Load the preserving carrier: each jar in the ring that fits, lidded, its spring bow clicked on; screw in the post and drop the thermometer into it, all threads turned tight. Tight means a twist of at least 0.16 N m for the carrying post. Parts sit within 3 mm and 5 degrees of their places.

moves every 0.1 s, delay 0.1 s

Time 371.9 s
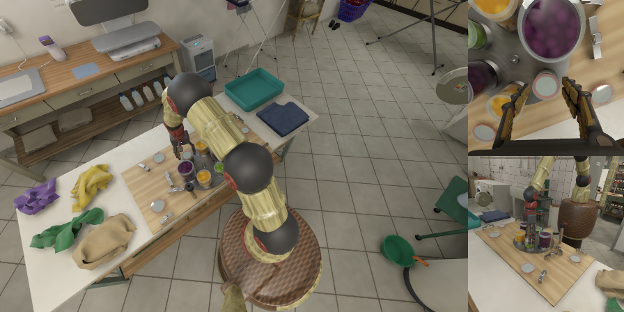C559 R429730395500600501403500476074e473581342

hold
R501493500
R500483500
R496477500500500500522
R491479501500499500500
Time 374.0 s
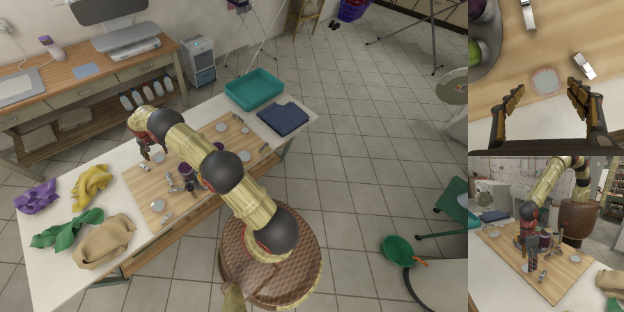C559 R382738400500600500407500464096e449610342

R501504499
R501508499
R501511499
R501510500
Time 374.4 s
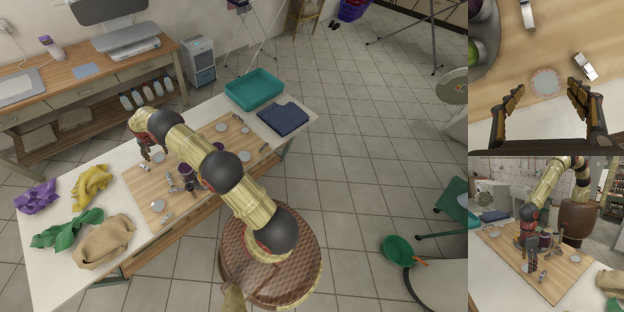C559 R382741399500600500407500464096e449612343

R502508499
R502505499
hold
hold
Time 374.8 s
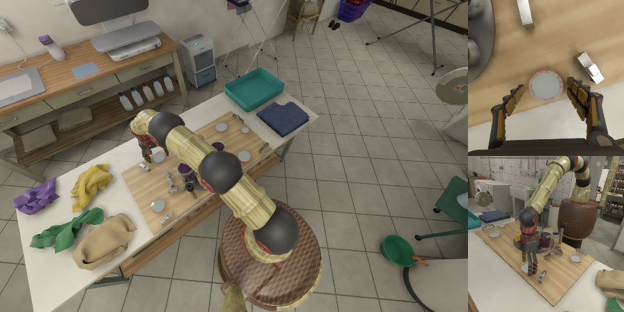C559 R382745399500600500407500464096e448615343

R502497500500500500470
R502498500
R501499500
hold
